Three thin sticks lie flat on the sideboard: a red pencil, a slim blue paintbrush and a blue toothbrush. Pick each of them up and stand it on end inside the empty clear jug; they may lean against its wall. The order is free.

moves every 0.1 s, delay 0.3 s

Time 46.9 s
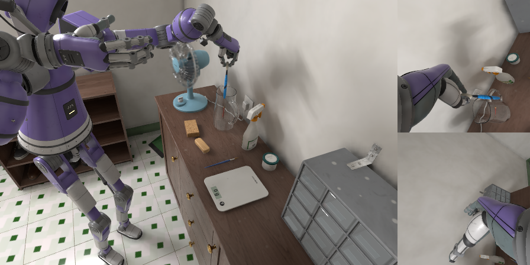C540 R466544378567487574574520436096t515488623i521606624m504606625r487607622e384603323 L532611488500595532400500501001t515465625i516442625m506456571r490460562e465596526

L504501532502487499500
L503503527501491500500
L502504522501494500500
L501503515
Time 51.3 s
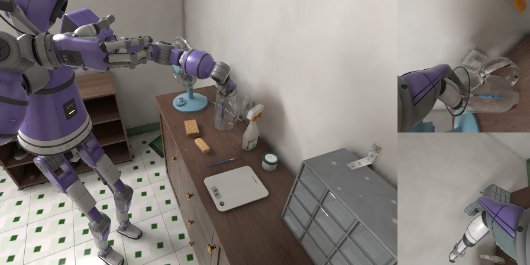C540 R466544378567487574574520436096t515488623i521606624m504606625r487607622e383603323 L534665513471590533420495441005t515468625i516439626m506456572r490460564e463613522

L500494500
L500487500
L500480500
L500475499500501500500
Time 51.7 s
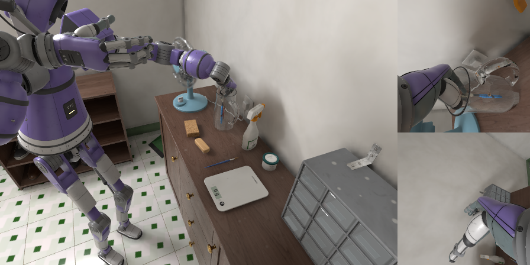C540 R466544378567487574574520436096t515488623i521606624m504606625r487607622e383603323 L534664513471590533420495441005t515468625i516439626m506456574r490460566e463613522

L501469498500502500500
L501464496500503500500
L501463494500506500500
L501464492500508500500
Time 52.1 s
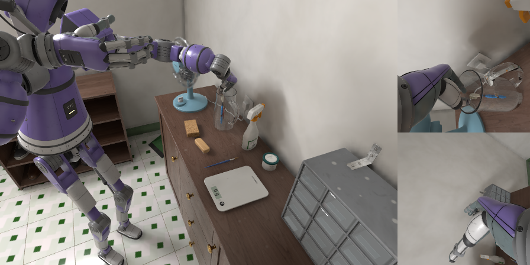C540 R466544378567487574574520436096t515488623i521606624m504606625r487607622e383603323 L534655513471590533419496442005t515468625i516439626m506456574r490460566e463611523

L501471491500509500500
L501481490500509500500e501491503
L501489492500508500500
L501494494500506500500
